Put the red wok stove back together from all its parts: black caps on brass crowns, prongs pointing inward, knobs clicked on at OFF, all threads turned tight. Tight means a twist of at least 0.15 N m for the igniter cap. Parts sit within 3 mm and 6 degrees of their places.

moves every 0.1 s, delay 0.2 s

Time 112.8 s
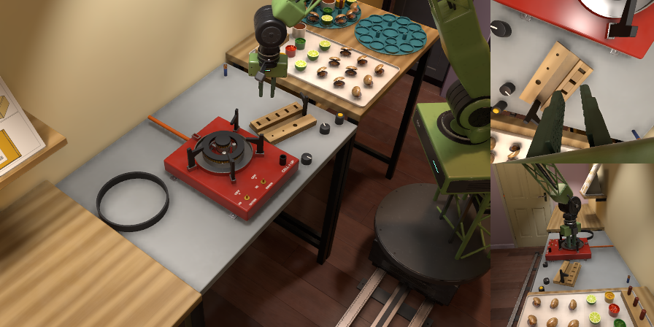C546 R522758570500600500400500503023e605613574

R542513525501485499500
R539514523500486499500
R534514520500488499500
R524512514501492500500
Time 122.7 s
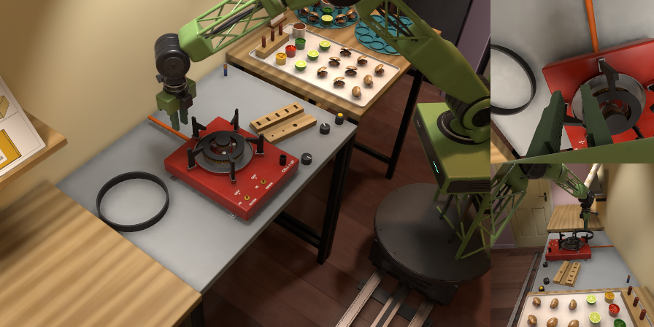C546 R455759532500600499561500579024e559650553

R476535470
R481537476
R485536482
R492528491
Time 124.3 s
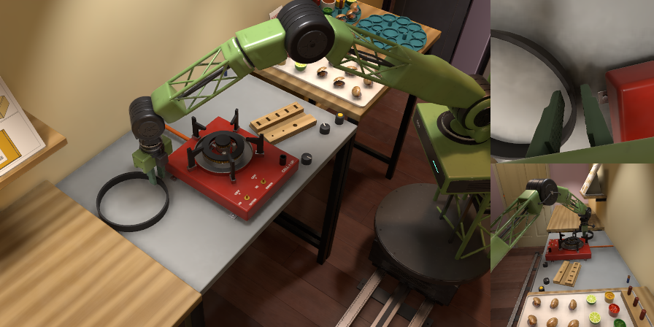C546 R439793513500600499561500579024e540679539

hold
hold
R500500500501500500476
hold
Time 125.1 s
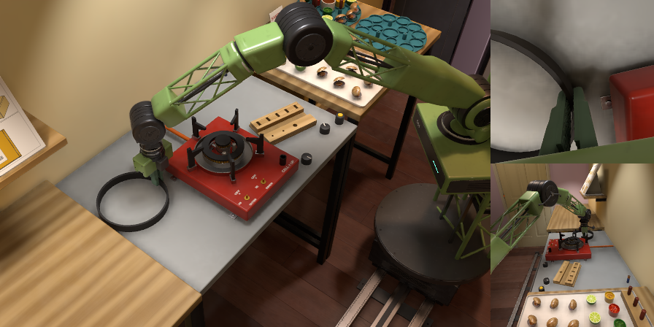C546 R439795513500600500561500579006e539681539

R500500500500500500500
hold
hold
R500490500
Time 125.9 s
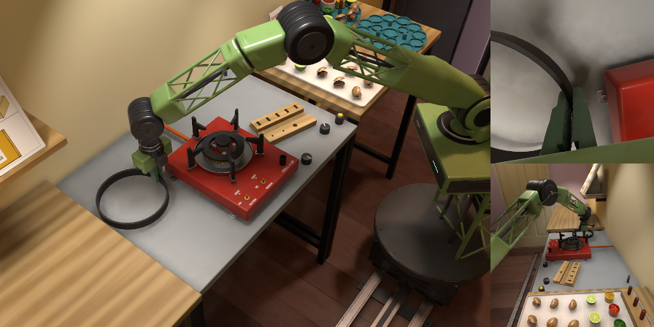C546 R439791513501600501561498579006e540679539

R504451502
R512455506
R520460512
R529466517
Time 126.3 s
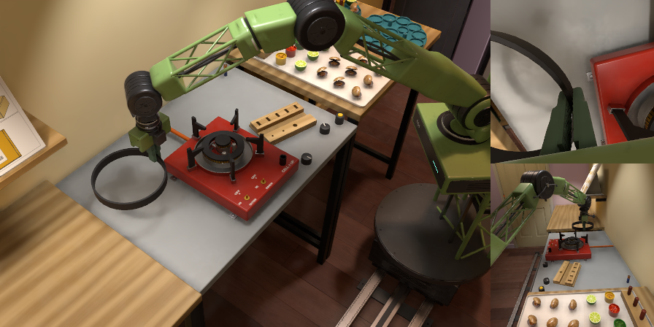C546 R441768514501600501561498579006e546670540

R536473521
R540479523
R542484525
R543489525
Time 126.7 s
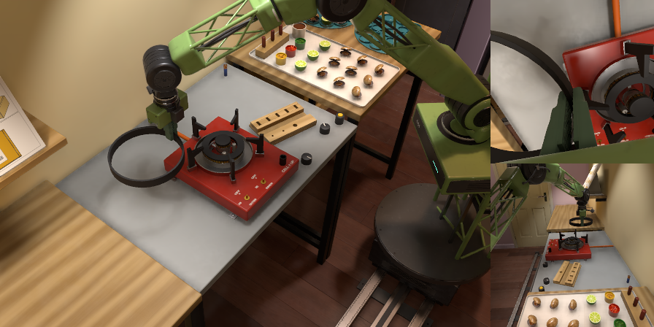C546 R455755522501600501561499579006e558653545

R544492525
R544496525
R544499526
R544502525
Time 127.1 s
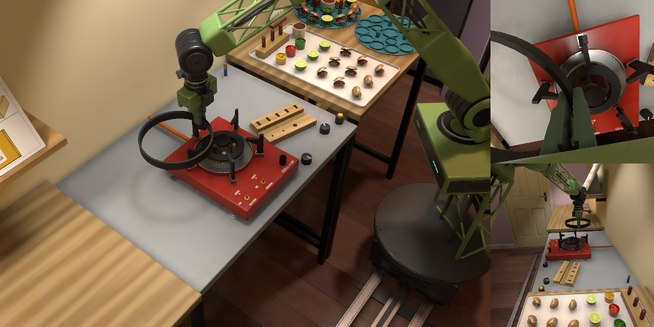C546 R474752533501600501561499579006e573637553

R543504524
R539507523
R534509520
R523510513
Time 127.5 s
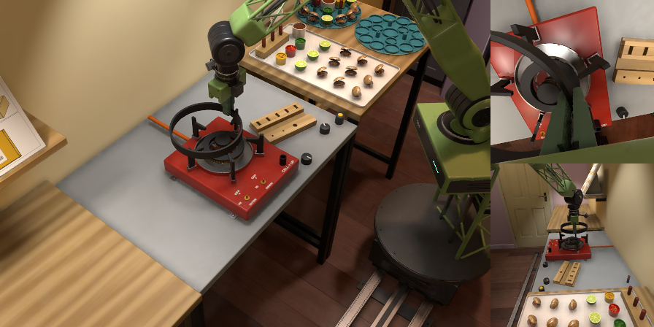C546 R494754544501600501561499579006e586626559

R512508507
R504505503
hold
hold
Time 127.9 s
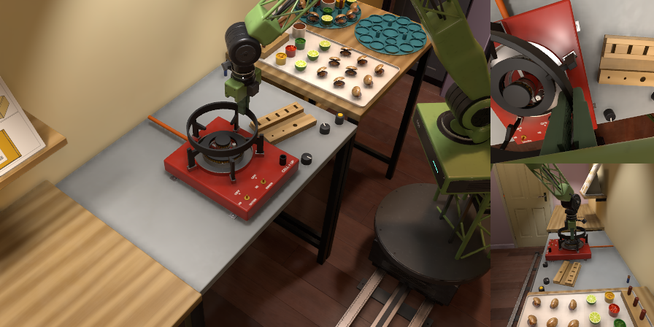C546 R503758550501600501561498579006e591622562

hold
R499498499498500502500
R500501499
R500505499497500502500
R499509499
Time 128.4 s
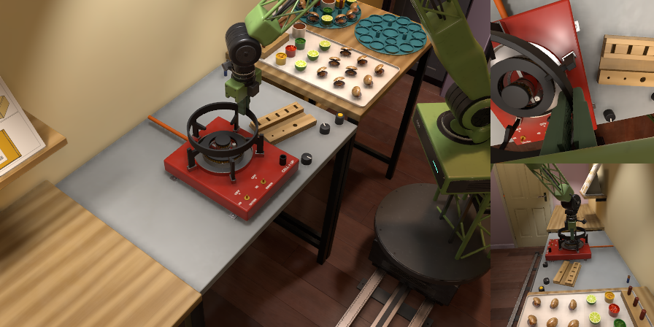C546 R503758550501600501561499579006e591622562

R500509500
R500508499
R500505499
R500502499
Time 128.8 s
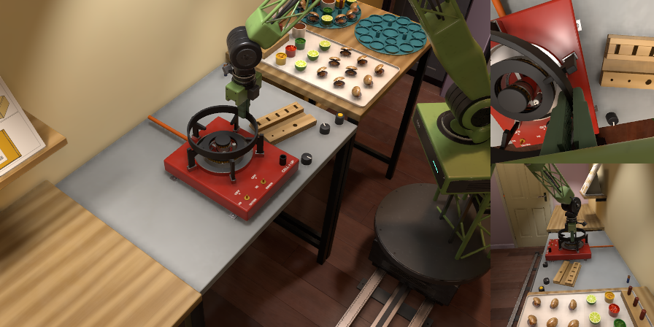C546 R503762550500600500562500579006e589623563

hold
hold
hold
hold
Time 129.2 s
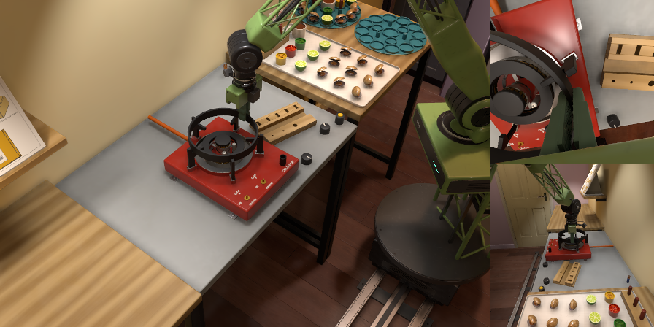C546 R503764549500600499561501579006e588624562

hold
R500500500500500500512
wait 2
R500500500
hold
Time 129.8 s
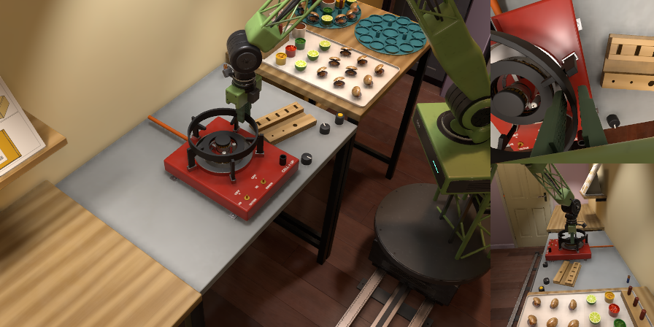C546 R503764549500600500561500579018e588624562

hold
hold
R500493500
R500485500
R500478500
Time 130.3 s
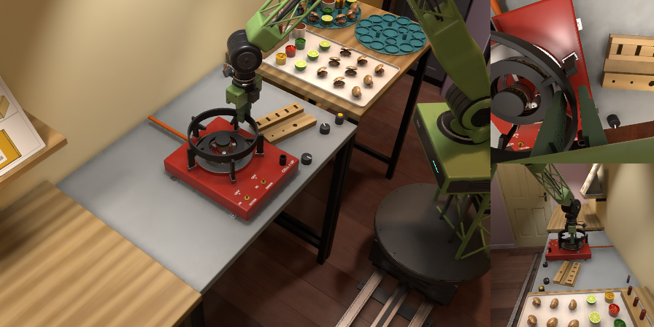C546 R503764549500600499561501579018e588624562

R500476500
R500480500
R500487500
R500495500
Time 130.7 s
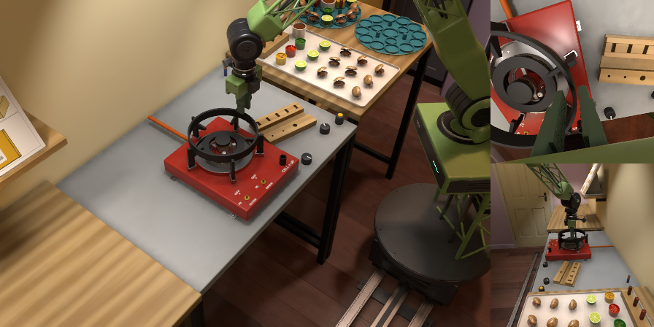C546 R503754549499600499561501579018e593621563

hold
hold
B499499501
B495494504
B486484511
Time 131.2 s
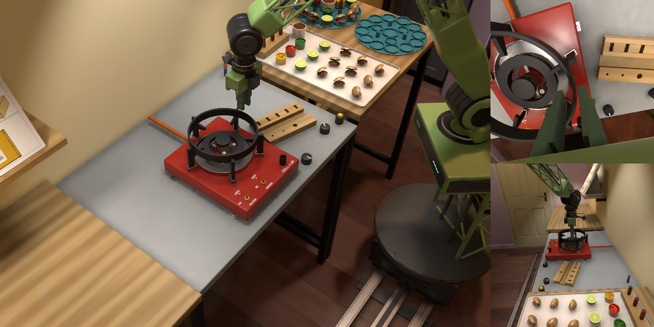C546 R503752549500600499561501579018e594619563

B476472518
B468464524
B463460527
B462460528
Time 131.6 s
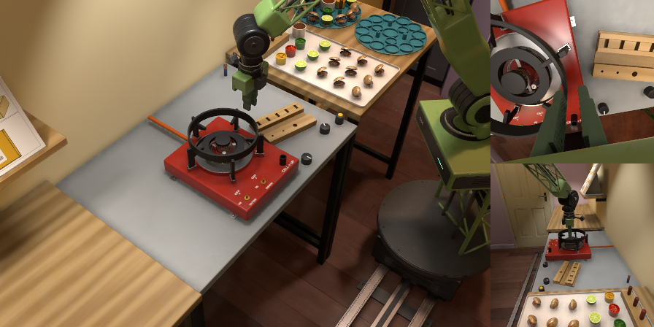C546 R509752550500600500559501581018e600619567

B463464526
B469470521
B478479515
B489490508
